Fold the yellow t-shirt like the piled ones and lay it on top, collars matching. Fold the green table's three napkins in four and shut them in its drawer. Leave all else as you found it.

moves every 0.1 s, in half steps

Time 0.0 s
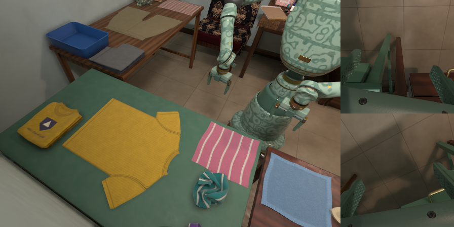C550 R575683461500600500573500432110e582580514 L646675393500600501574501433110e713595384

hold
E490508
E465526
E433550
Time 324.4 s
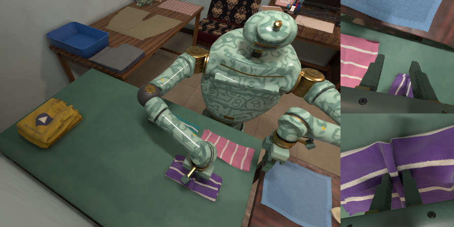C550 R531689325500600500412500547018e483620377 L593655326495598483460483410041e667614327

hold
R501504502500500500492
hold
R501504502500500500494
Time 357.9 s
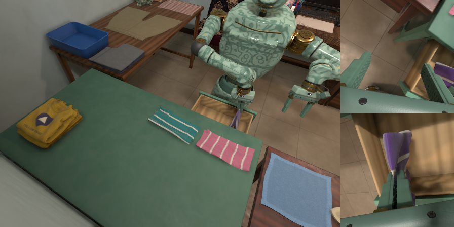C550 R601686418514597480414522547003e541626477 L651659394482593467402487517080e730623428

R521536488496500493500
R513520495
hold
hold
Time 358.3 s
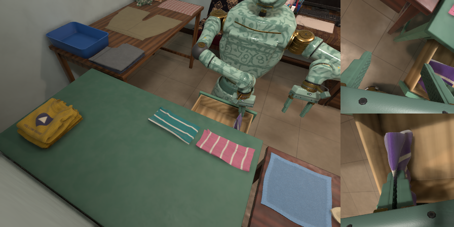C550 R604692416517596479415526546003e543631477 L651660394482593467402487517080e730623428

hold
hold
hold
L499498503
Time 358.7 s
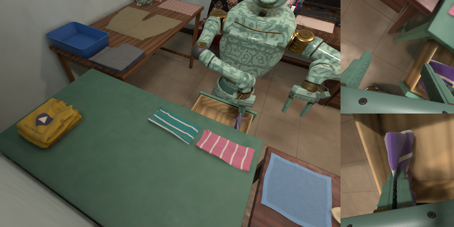C550 R604692416517596479415526546003e543631477 L651660394482593467402487517080e730623428

hold
hold
hold
hold
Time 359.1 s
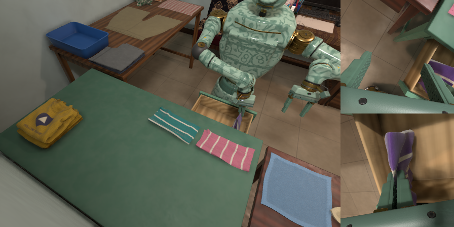C550 R604691416517596479415526546003e543631477 L651659394482593467402487517080e730623428

R505500497498500496500
R512502493496500493500
R518506490494500489500
R518506488492500490500
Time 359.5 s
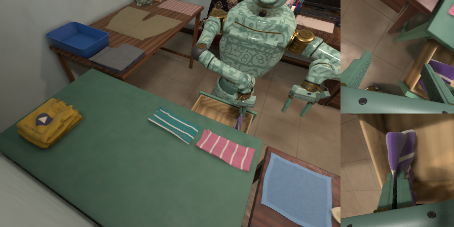C550 R606692415522595477416530546003e543633477 L651659394482593467402487517080e730623428

R516510491493500488500
R514512492492500486500
R512518493492500486500
R510520497492500486500
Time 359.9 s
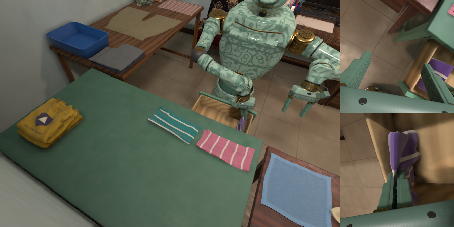C550 R609695412530591472420540544003e542638479 L650659394482593467402487517080e730623428

R503524501492500486500
R492528507492500486500
R479528512493500488500
R468528517492500489500
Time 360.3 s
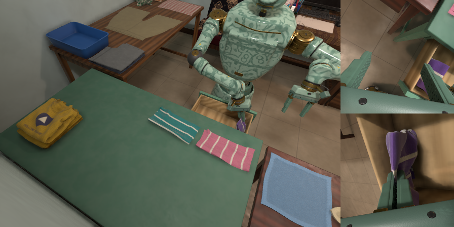C550 R608701413539586467424550542003e538646484 L651659394482593467402487517080e730623428

R467528518492500490500
R468528517495500491500
R470526516498500492500
R471524518496500493500
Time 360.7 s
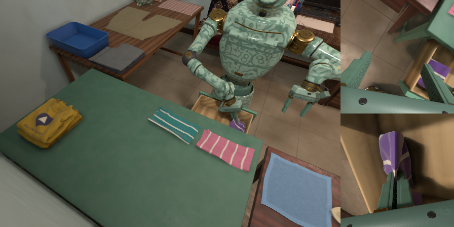C550 R601707417544582464427556540003e531652491 L651659394482593467402487517080e730623428

R470522516495500491500
R470522516495500491500
R472520515496500493500
R475518516496500493500
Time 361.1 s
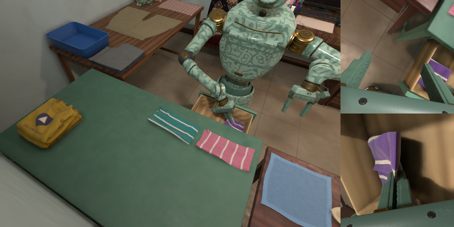C550 R595712420549578461431562538003e526657499 L650659394482593467402487517080e730623428

R476516515496500493500
R477514513496500493500
R481512511497500495500
R482510510497500495500
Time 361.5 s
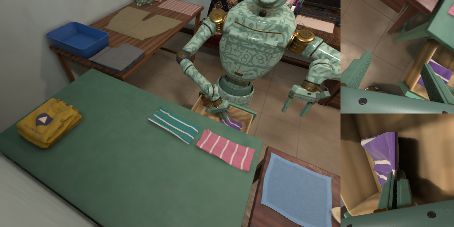C550 R590715423552575459434566536003e523659504 L651659394482593467402487517080e730623428

R492506507
R496502502
hold
hold
R501498502500500500511
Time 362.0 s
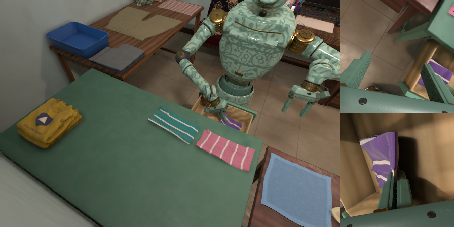C550 R589716424553574459435567536003e523660506 L651659394482593467402487517080e730623428

R499498503
R496498502500500500510
R495494503
R491490505
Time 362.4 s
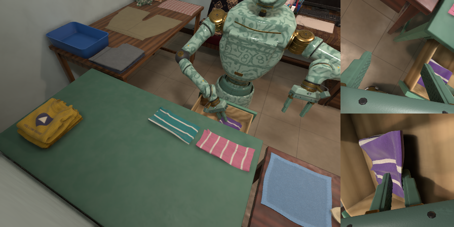C550 R588716424553574459435567536017e522660506 L650659394482593467402487517080e730623428

R483484511
R476478515
R468472517
R467466518501500502503
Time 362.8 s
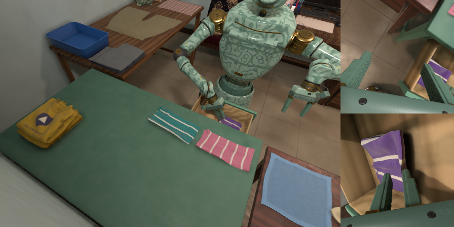C550 R583711427553574459435567536017e518657510 L650659394482593467402487517080e730623428

R468460517505500509500
R474456514508500514500
R484470509507500512500
R493488504
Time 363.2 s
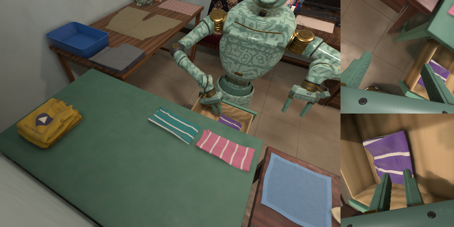C550 R578704430548579462430561538020e513650511 L651659394482593467402487517080e730623428

hold
hold
hold
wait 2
R497478504502500504503
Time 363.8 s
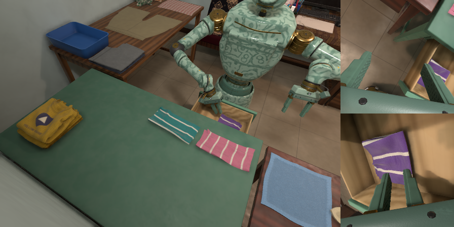C550 R578704430547580462430560538020e513650510 L650659394482593467402487517080e730623428

R492458507505500509507
R484444509507500512500
R480444509508500514504 L498500501
R478440510509500516500e488440486 L479500495499502498500
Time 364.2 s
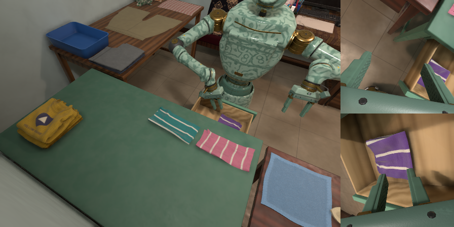C550 R575694431541584465426553541031e511642509 L650659394482593467402487517080e730623428

R475438512510500518506 L462500489499504498500
R468440513508500518500 L447500483497506499500
R464444513509500520507 L439500481495508498500
R451444506505502522500 L431502479495508498500
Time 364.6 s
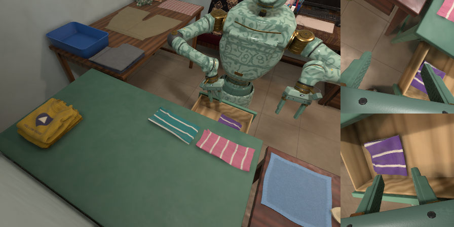C550 R568681434529591471419540544044e509629507 L640660391481592466403488522080e720625422

R437444498504504523508 L426506474495508498500
R424448487502506524500 L423508472495508498500
R417452477502506524508 L420506471495510498500
R417464470503506526500 L417508470495510498500
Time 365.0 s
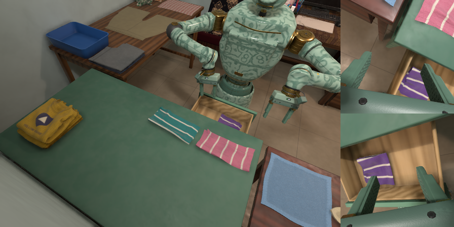C550 R553670431512595472416525548060e508618507 L624661385481592465404491528080e704628415

R422476465503506526504 L414512468493510499500
R428488460500504521500 L414514465493510499500
R431494458497504515504 L414514465493512499500
R433500457496504514500 L416516464495510498500
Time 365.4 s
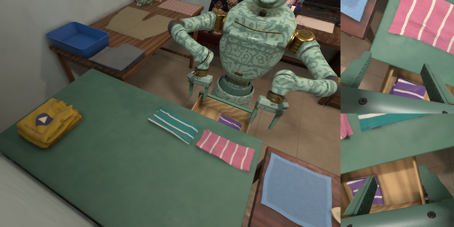C550 R538667423497596472415512551068e510613504 L606664377479590462407493535080e687631412

R436502453495502512504 L419520465496510497500
R441504450497502511500 L422524465496508497500
R443506449497502511503 L425528464496508497500
R446508448497502511500 L431530465496508497500
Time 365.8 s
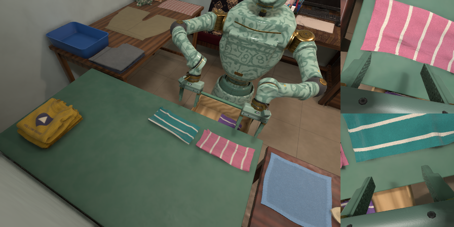C550 R524668413489595471415506552075e513613499 L589669370479590462409496541080e668633413

R450510447497502511500 L436532467496508497500
R456510449498502508500 L441532468497506499500
R461512450498502508505 L445530471497506499500
R466512455498502508500 L453526473497506499500
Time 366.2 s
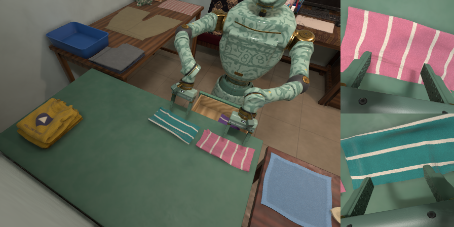C550 R514670402483594470415502553080e521616491 L576676363479590463411499546080e651633418

R473512460497500506500 L462520477497506499500
R485508476 L479510487
hold
R502498499
